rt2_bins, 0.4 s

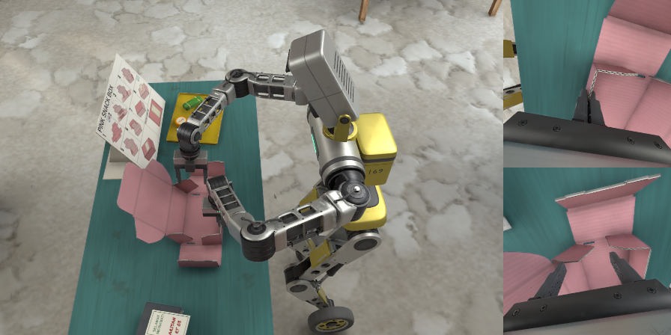R 508 -85 90, 5 16 -99, -100 8 -4, 81. L 416 83 58, 1 0 -100, 99 -10 1, 2. Base. Camera 386 942 1422, -5 -62 -78, -100 10 -1

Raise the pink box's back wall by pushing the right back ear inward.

0 107 130 122 129 129 129 69 128 128 128 128 128 128 255 128 128 128
